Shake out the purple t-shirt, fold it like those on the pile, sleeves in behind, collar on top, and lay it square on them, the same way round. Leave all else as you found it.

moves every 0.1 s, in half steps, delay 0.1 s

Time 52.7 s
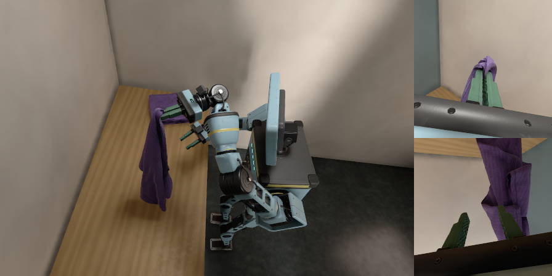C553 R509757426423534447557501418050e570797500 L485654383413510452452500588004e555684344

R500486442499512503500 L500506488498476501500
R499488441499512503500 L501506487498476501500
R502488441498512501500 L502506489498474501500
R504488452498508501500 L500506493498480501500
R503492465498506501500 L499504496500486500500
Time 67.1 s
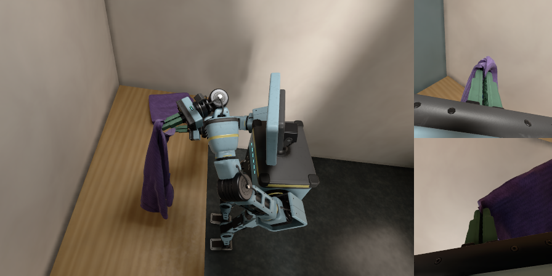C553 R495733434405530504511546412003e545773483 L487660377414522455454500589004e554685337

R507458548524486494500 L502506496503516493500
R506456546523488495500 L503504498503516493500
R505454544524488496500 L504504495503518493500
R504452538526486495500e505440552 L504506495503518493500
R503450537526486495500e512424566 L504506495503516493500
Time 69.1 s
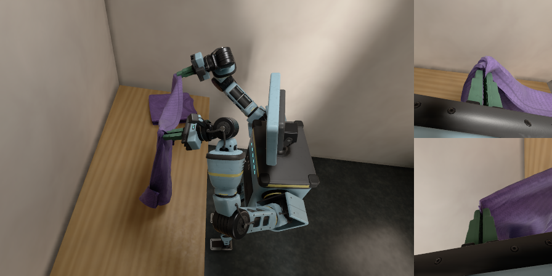C553 R494673463413548488549587498003e555712509 L490666373413548513515500599004e551694312

R496464501514492500500 L503504498499510496500
R496482501507496500500
R498494501
hold
hold
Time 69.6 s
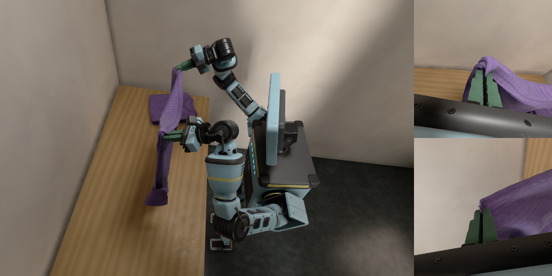C553 R493667463414550488549587507003e556705505 L490667372415550518520500598004e551695310

hold
hold
hold
hold
hold
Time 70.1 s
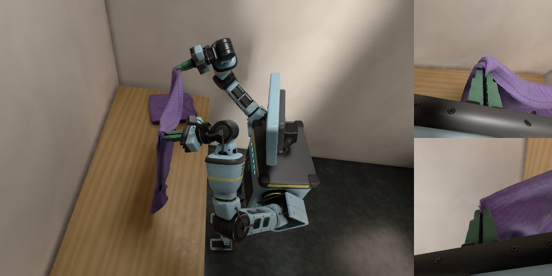C553 R493667463414550488549587507003e556706505 L490667372415550518520500598004e551695310

hold
hold
hold
hold
hold
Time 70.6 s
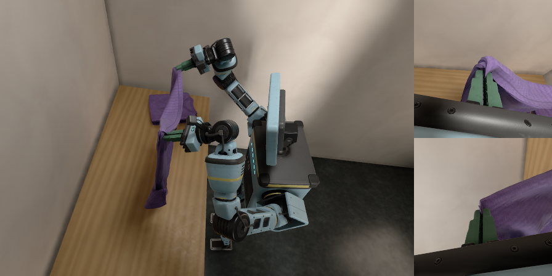C553 R493667463414550488549587507003e556706505 L490667372415550518520500598004e551695310

hold
hold
hold
hold
hold
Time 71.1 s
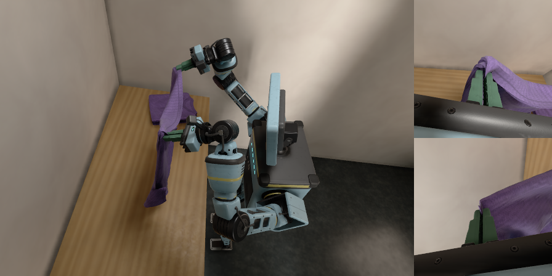C553 R493667463414550488549587507003e556706505 L490667372415550518520500598004e551695310

hold
hold
hold
hold
hold
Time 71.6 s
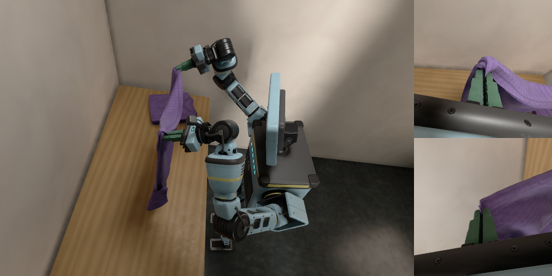C553 R493667463414550488549587507003e556706505 L490667372415550518520500598004e551695310

hold
hold
hold
hold
hold
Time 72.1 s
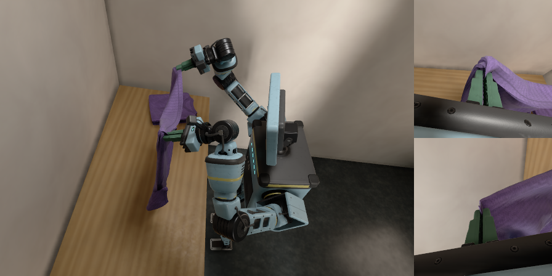C553 R493667463414550488549587507003e556706505 L490667372415550518520500598004e551695310

hold
hold
hold
hold
hold
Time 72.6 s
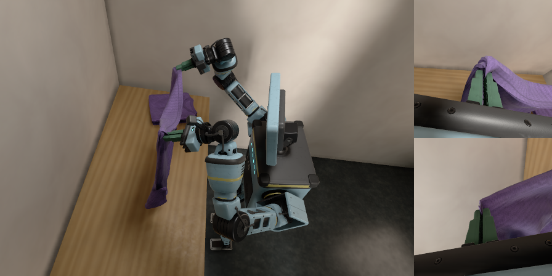C553 R493667463414550488549587507003e556706505 L490667372415550518520500598004e551695310

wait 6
R462480504 L461482499
R423462507 L421464499
R409460507 L406460499
R437474506501500502500 L437472498
hold
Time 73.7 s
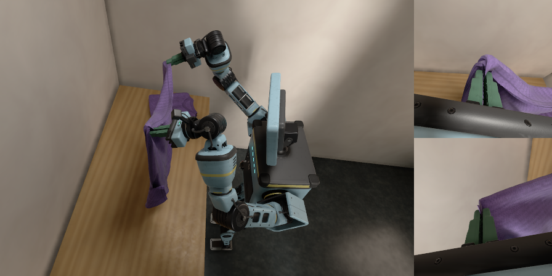C553 R480661464415551487550586507003e554700497 L477661372416551518520500598004e550692319

R533508500 L535508499
R574530497 L575532498
R590544498 L590546496e505524432
R591548500e526530565 L590548496
R590548498e544514571 L592548497
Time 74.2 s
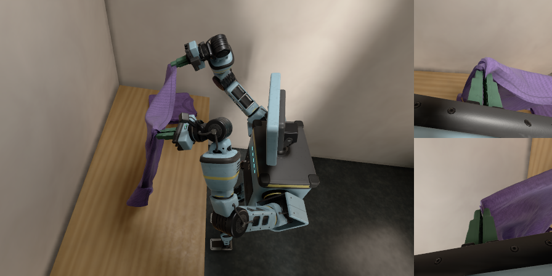C553 R490665464414549488548587507003e555705504 L487666372415549517520500598004e551695311

R588546499e554504567 L589546497
R559530499e540500543 L558528498
R519508500e516496513 L519508500
R466486499e501484490 L465488501
R425468499 L423470503
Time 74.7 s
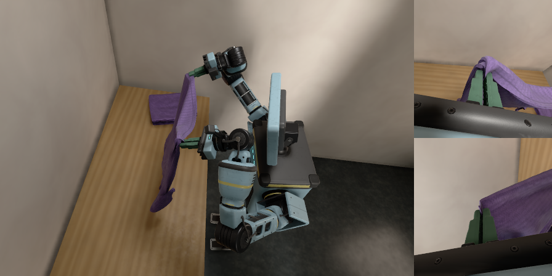C553 R508674464414549488549587507003e565706517 L505674371415549518520500598004e553698303

R412454501 L411454503
R410454502 L411454503
R413452502 L413454502
R417454502 L416454503
R443468501 L442468502
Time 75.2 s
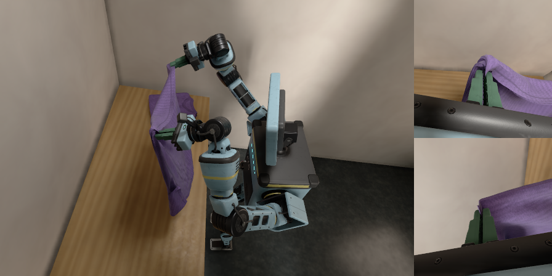C553 R485663464415551487550586507003e559699504 L482664372416551518520500598004e550694315

R479490502 L479488502
R530512502 L531510499
R572532500 L575532498e503520438
R593544499e525534567 L593544496e506524429
R594548498e529530562 L595548495e506522441
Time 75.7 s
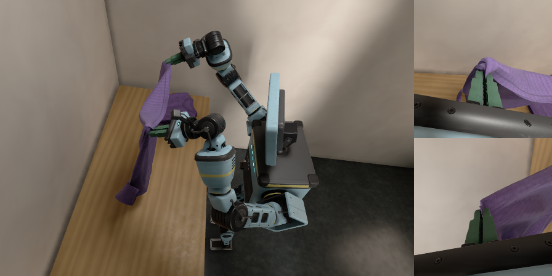C553 R484663464414549488549587507003e559699504 L481663372415549517520500598004e550693315

R592546497 L592546497e510518450
R587546498 L587544498e510514460
R557530499 L558528498
R517510501 L516510499
R462478501 L461480502
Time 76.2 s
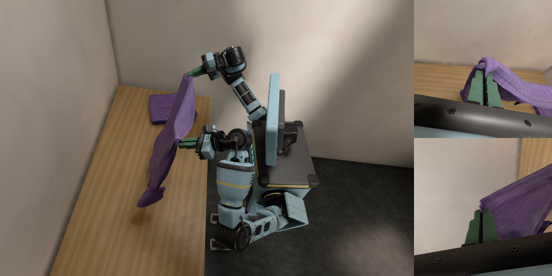C553 R507674463414549488549587507003e566706518 L504674371415549518520500598004e553698302

R415456501 L414458504
R395448500 L392448504
R400448501 L400448504
R472478501 L474478500
R562520500 L563520497e508510461
